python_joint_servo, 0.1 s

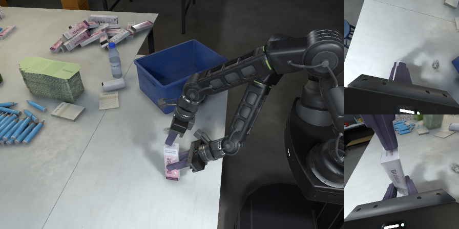R joints -47 67 -7 96 -109 44 139, 602 141 838, 82 -2 -57, -2 -100 0, 27. L joints -44 34 -42 100 0 36 8, 606 137 957, 34 0 -94, 0 -100 0, 0. Torso joints 548. Camera 441 822 1714, 16 -73 -67, -98 -19 -3
right.servo_j([-0.824, 1.164, -0.123, 1.671, -1.911, 0.775, 2.429])
right.gripper.move(0.027)
left.servo_j([-0.771, 0.598, -0.730, 1.739, -0.006, 0.629, 0.132])
left.gripper.move(0.000)
torso.move(0.548)

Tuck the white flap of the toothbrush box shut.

right.servo_j([-0.826, 1.165, -0.123, 1.672, -1.911, 0.777, 2.430])
right.gripper.move(0.021)
left.servo_j([-0.807, 0.550, -0.755, 1.739, -0.032, 0.686, 0.143])
